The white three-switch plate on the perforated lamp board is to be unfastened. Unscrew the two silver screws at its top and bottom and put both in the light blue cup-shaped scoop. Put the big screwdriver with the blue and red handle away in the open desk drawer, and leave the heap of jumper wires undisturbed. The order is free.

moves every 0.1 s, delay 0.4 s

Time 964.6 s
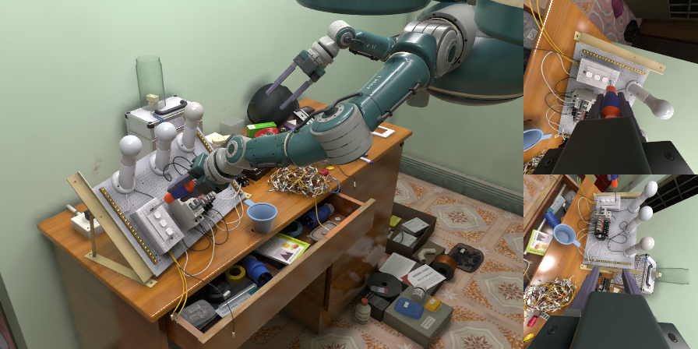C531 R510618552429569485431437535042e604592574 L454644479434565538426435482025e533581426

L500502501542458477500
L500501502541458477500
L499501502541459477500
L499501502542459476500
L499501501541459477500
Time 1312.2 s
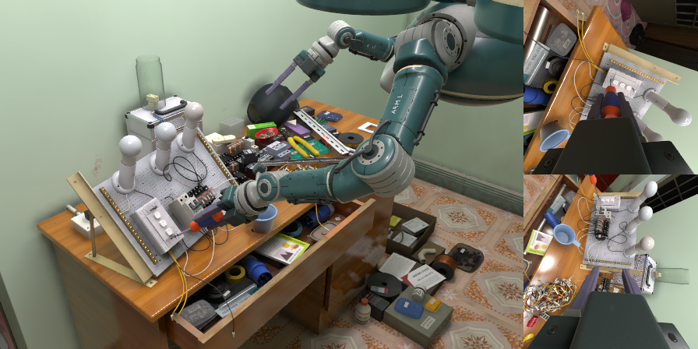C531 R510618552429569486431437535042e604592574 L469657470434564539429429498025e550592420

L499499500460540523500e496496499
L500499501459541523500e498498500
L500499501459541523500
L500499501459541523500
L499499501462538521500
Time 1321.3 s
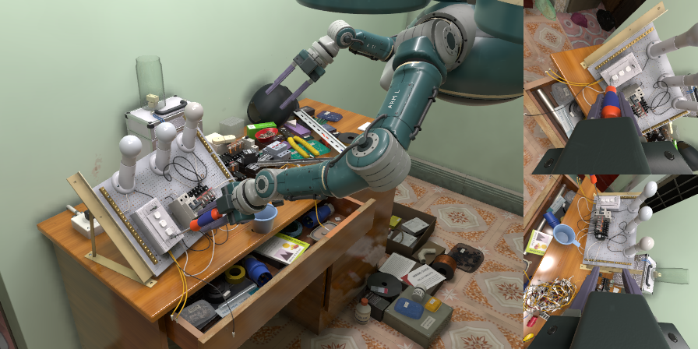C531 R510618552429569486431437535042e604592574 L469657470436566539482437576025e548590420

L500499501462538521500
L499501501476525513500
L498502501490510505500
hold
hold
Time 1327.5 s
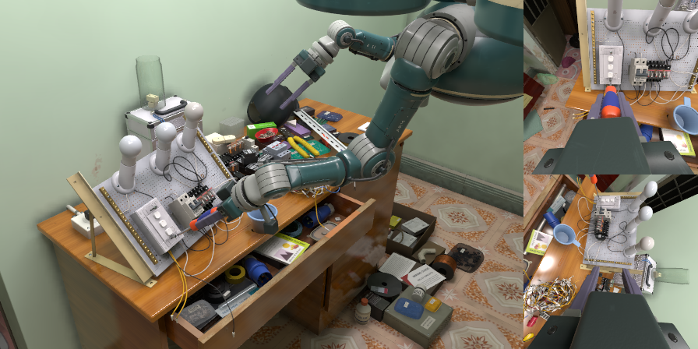C531 R510618552429569485431437535042e604592574 L469656470437567538551499586025e557616470

L501500500460541523500
L501500500460541523500
L501500500459541524500
L501500500460541523500
L501500500459541523500
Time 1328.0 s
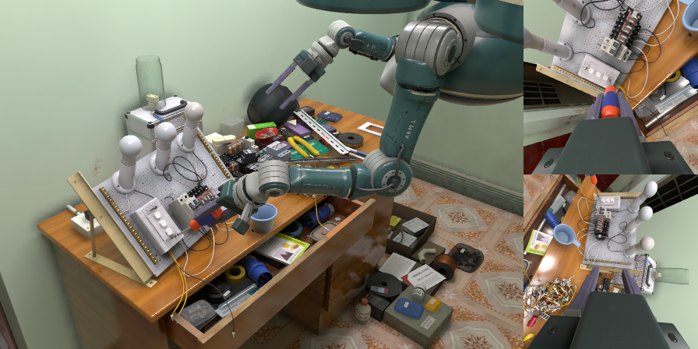C531 R510618552429569485431437535042e604592574 L469656470436567536574566509025e562617456

L500500499460541523500
L500501500460541523500
L500501499460540523500
L500500499459541523500
L500500499460540522500
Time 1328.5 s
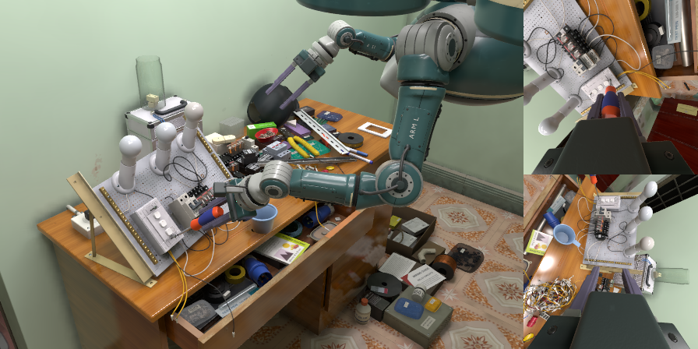C531 R510618552429569485431437535042e604592574 L469657470434566535516559420025e564612440

L500500499460541522500e480472477
L500500499460540522500
L500500498459541523500
L499499499460540522500e488485494
L499499499460540522500e493491497
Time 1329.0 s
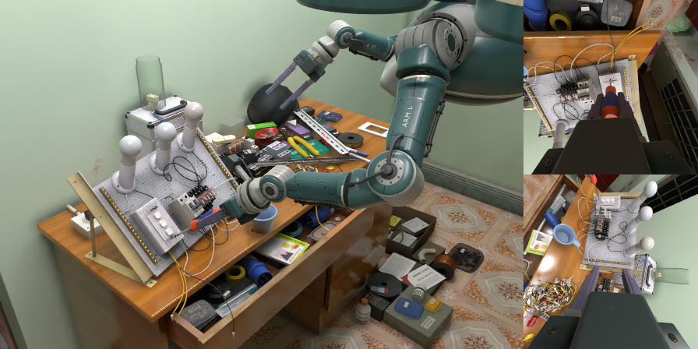C531 R510618552429569485431437535042e604592574 L469657470433564537441485420025e558602426

L499499500460540522500e494493498
L499499500460541523500e494493498
L499499500460541523500e495494499
L499499500459541523500e495495499
L499499500459541523500e496496499
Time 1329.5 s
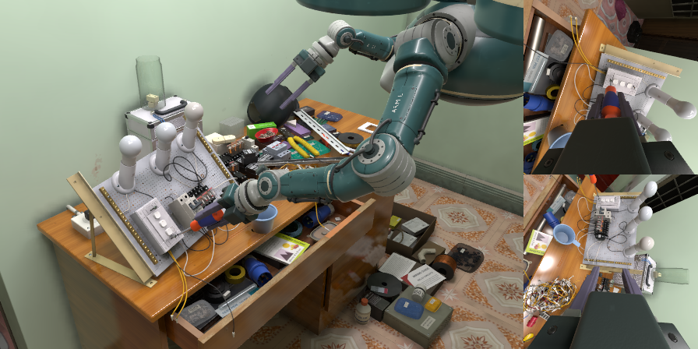C531 R510618552429569486431437535042e604592574 L469657470434565539433427508025e550592420

L499499500459541523500e496496500
L500499501460540522500e496496500
L500499501459541523500
L500499501459541523500
L500500501462538522500
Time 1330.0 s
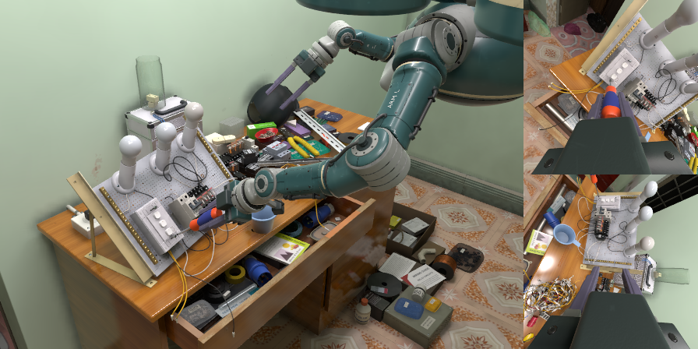C531 R510618552429569486431437535042e604592574 L469656470436566540500449586025e547589419

L499501501475525514500
L498501501
hold
L499500501500500500500
hold
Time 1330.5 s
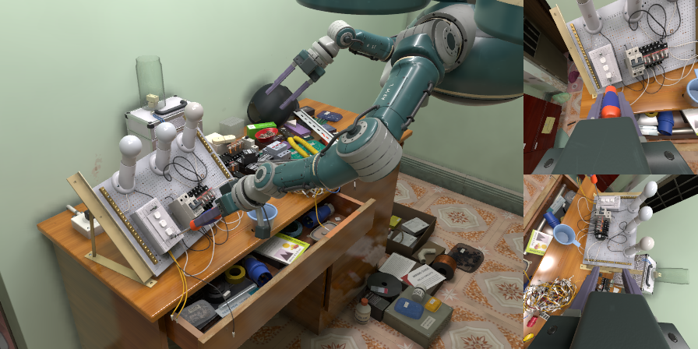C531 R510618552429569486431437535042e604592574 L469656470436567538566523571025e543585419

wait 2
L499501500
L498502500
L498502501
L499502501
L499501501
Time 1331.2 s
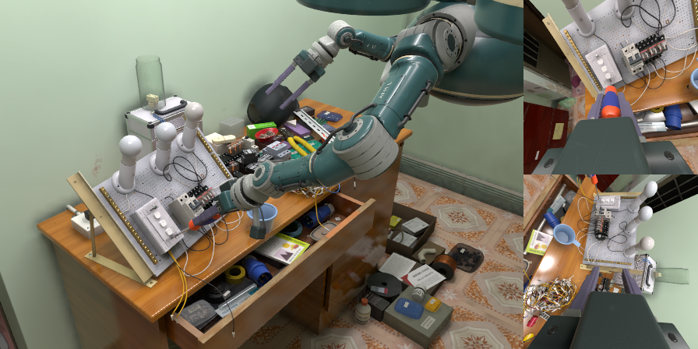C531 R510618552429569486431437535042e604592574 L468657470436567537568527568025e542584420

hold
hold
L499501500516484491500
L499501500532467482500
L499501500540459478500
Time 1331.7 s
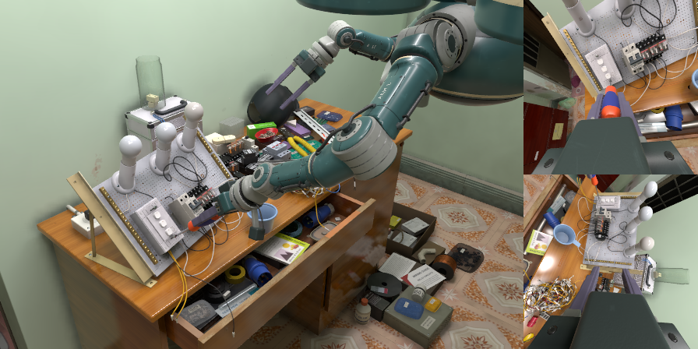C531 R510618552429569485431437535042e604592574 L468657471436567538568527568025e542585420

L499502500541458477500
L499502499542458477500
L499502500542458477500
L500502500541459477500
L500502500541458477500e522529516
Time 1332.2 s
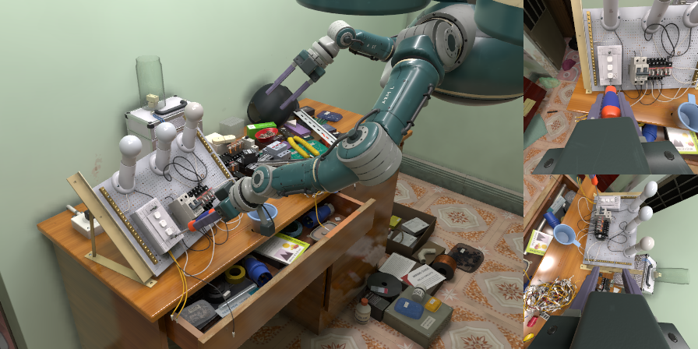C531 R510618552429569485431437535042e604592574 L468657470436567538541487590025e545588420

L500502500541458477500
L500502501542458477500
L500501501541459477500
L500501501542458477500
L500501501541458477500
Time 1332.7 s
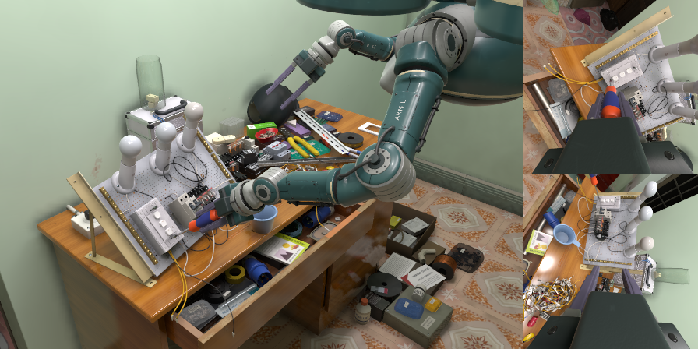C531 R510618552429569486431437535042e604592574 L468658470435565539461427557025e554599424

L500501502541459477500
L499501502541459477500
L499501502541459477500e503513537
L499500502541459477500
L499500502541459477500
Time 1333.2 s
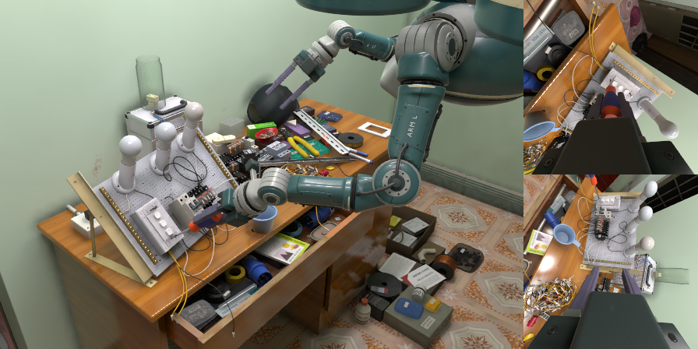C531 R510618552429569486431437535042e604592574 L468658470434564538426448458025e562611437

L499500501540459478500
L499500501540459478500
L498500501541459477500e489498534
L498500501541459477500
L498500501541459477500
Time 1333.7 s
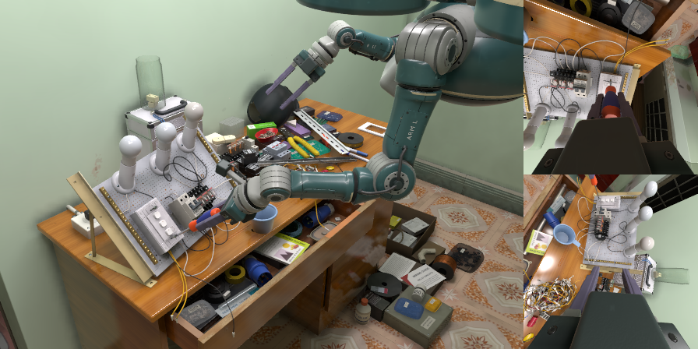C531 R510618552429569486431437535042e604592574 L468658471434565536475526407025e563617455

L498500500540459477500
L498500500541459477500e491496510
L498501500540460477500e497500497
L498501500541459477500e499501493
L498501500540459477500e498500495
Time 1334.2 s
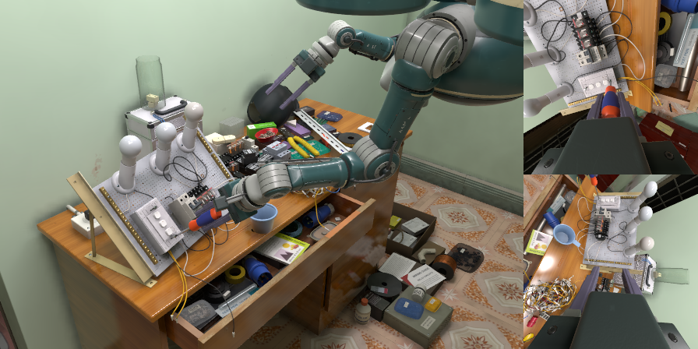C531 R510618552429569486431437535042e604592574 L468658471434567536552574458025e559616471

L499501500541459477500e497499499
L499501499541459477500e496499499
L499501500541459476500e497499498
L499501500541459476500
L499502499541459477500
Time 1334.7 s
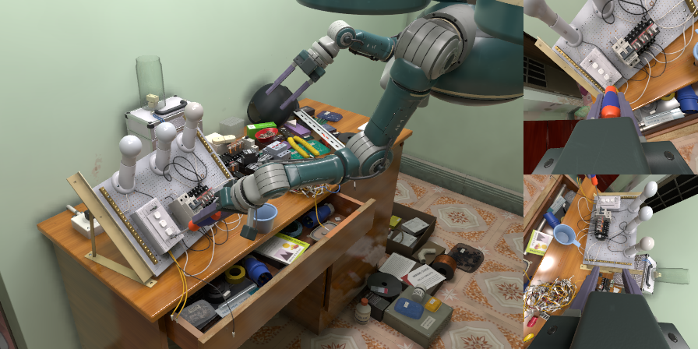C531 R510618552429569485431437535042e604592574 L468657471436567537573539556025e557615472

L499501500538462479500
L499501500524476486500
L499501500510490494500
hold
hold
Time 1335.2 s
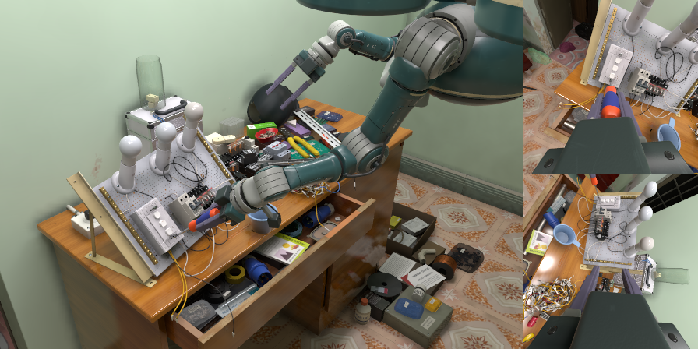C531 R510618552429569486431437535042e604592574 L468658470436566539513459590025e554614475

hold
L501498499
L503496498496504501500
L503495498483517509500
L501497498469531518500
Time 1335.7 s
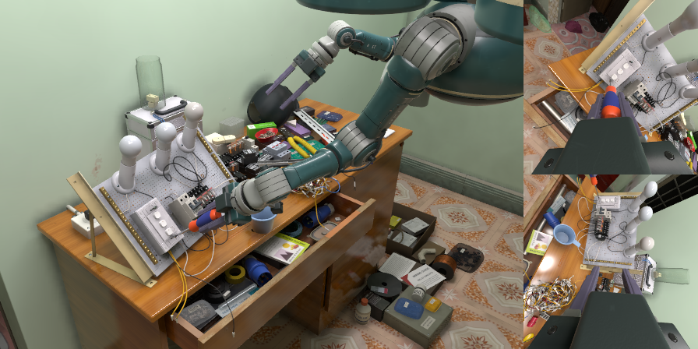C531 R510618552429569485431437535042e604592574 L468658470435565539488440579025e552612478

L500499499461539523500
L499499500460541523500
L499499501459541523500
L500499501459541524500
L501499501460541524500
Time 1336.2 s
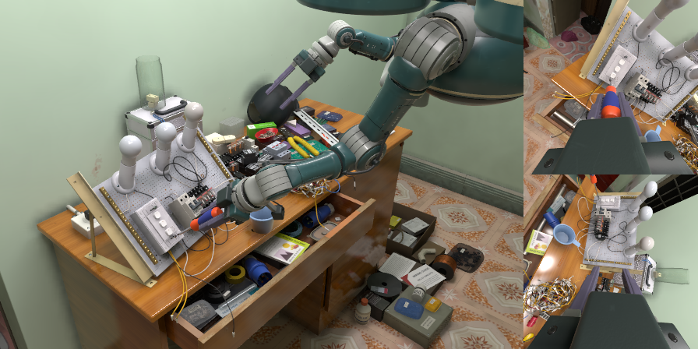C531 R510618552429569486431437535042e604592574 L469656470436567539513459590025e555614475

L501500500460541523500
L500500500459541523500
L501500501459540523500
L501500501459541523500
L501500500460541523500
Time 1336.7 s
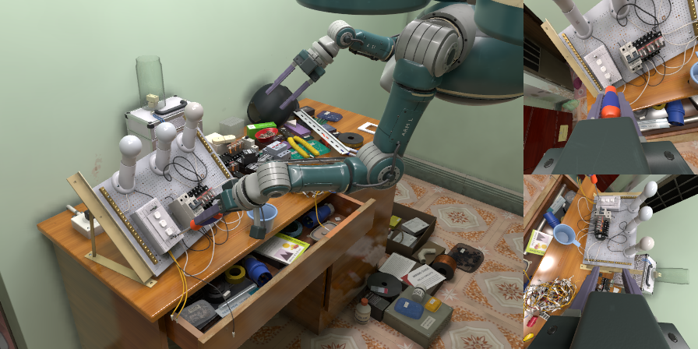C531 R510618552429569485431437535042e604592574 L469656470436567537573539556025e561617462

L500500499460541523500
L501501500460541523500
L501501500460541523500
L501501499459541523500
L500500498459541523500
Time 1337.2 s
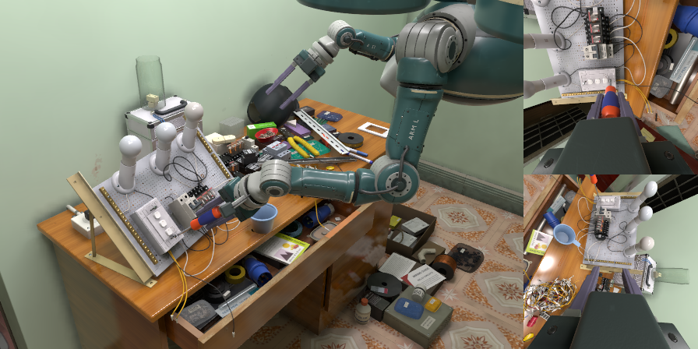C531 R510618552429569485431437535042e604592574 L469656470434567535553574459025e564615446

L500500499459541523500
L500500499460540522500
L500500499460541522500e480472478
L499499499460541522500
L499499499460541523500
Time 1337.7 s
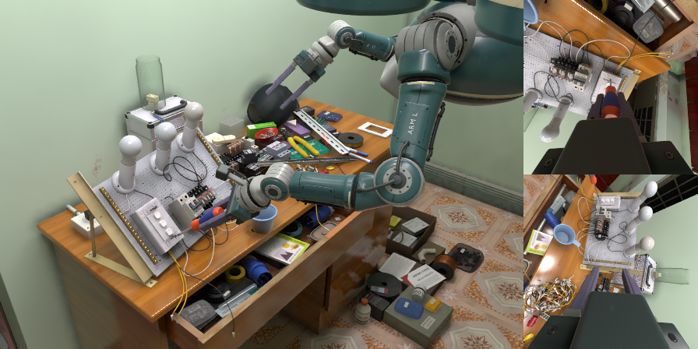C531 R510618552429569485431437535042e604592574 L470657470433565536474525407025e561606430

L499500499460541523500e489487494
L500500499459540523500e494493497
L499499500460540523500e495494498
L499499500459541523500e493493498
L499499500459541522500e494494499
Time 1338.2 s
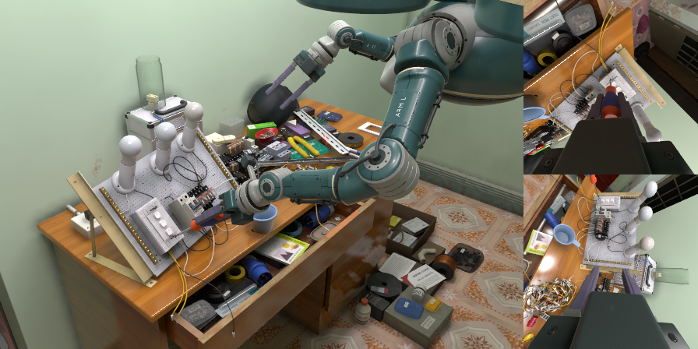C531 R510618552429569485431437535042e604592574 L469657470434564538426448458025e552594420

L499499500459541523500e495495499
L499498501459541523500e497495499
L499499500459540523500e497497500
L500499501459541523500e496496500
L500499501460541523500e495494499
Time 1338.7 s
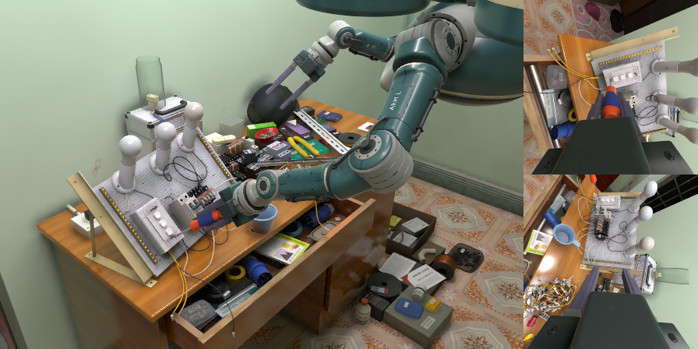C531 R510618552429569486431437535042e604592574 L469657469435565539460427555025e548590419

L500499501460541523500
L500500501462538521500
L499500501475524514500
L498501501490509505500
hold
